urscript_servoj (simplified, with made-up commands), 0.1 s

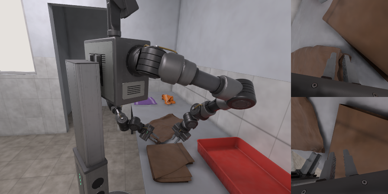R joints 72 41 -125 109 -25 -13 -37, 378 -182 90, -1 44 -90, 3 -90 -44, 19. L joints 19 11 -105 94 56 -49 -44, 339 -54 45, 67 -39 -64, -70 -2 -72, 16. Torso joints 918. Base. Camera -292 -658 638, 61 73 -30, 77 -63 4
right: servoj([1.2562, 0.7118, -2.1778, 1.9066, -0.4431, -0.2213, -0.6486])
right: rq_move(212)
left: servoj([0.3296, 0.1909, -1.8246, 1.6338, 0.9828, -0.8540, -0.7765])
left: rq_move(218)
set_torso([0.918])
set_base([0.000, 0.000, 0.0000])

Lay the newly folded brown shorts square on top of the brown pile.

right: servoj([1.2662, 0.6932, -2.1645, 1.8966, -0.4787, -0.2254, -0.5563])
left: servoj([0.3421, 0.2369, -1.8088, 1.7663, 0.9937, -0.9408, -0.8199])
left: rq_move(204)
set_base([0.000, 0.000, -0.0001])
